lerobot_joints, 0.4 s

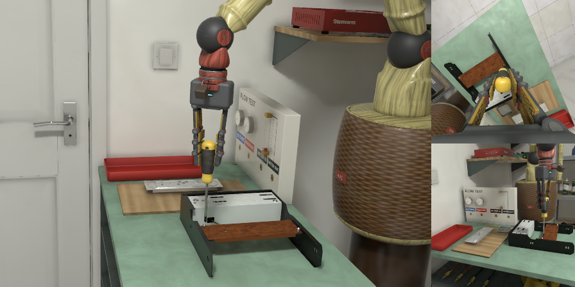R joints -15 24 35 74 0 47 134, 651 168 241, 0 0 -100, 87 -49 0, 31. Torso joints 418. Camera 976 1344 620, -27 -92 -27, -96 26 5
{"j1.pos": -15.0, "j2.pos": 24.0, "j3.pos": 34.9, "j4.pos": 74.1, "j5.pos": 0.2, "j6.pos": 46.6, "j7.pos": 134.0, "grip.pos": 23, "t1.pos": 417.5}

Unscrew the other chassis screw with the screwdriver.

{"j1.pos": -14.5, "j2.pos": 24.4, "j3.pos": 35.2, "j4.pos": 74.2, "j5.pos": 0.2, "j6.pos": 45.9, "j7.pos": 113.9, "grip.pos": 16, "t1.pos": 417.5}
